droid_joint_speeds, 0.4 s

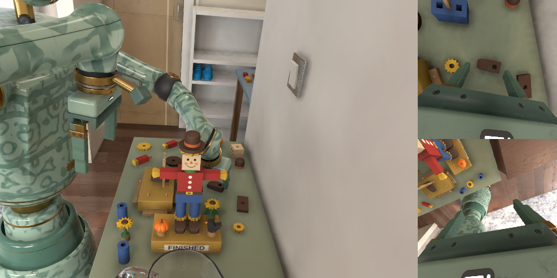R joints 139 58 -105 125 -98 118 -154, 361 -242 324, -9 0 -100, 0 -100 0, 110. L joints 80 8 -88 67 95 -121 -6, 570 100 38, 13 38 -92, 95 -31 1, 74. Torso joints 270. Base. Camera 604 -717 635, -7 88 -48, 99 12 8

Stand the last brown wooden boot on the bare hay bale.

[0.00, 0.00, 0.00, 0.00, 0.00, 0.00, 0.00, 0.00, -0.02, 0.00, 0.01, -0.04, -0.05, 0.05, -0.06, 0.32, 0.000, 0.000, 0.000, 0.000]
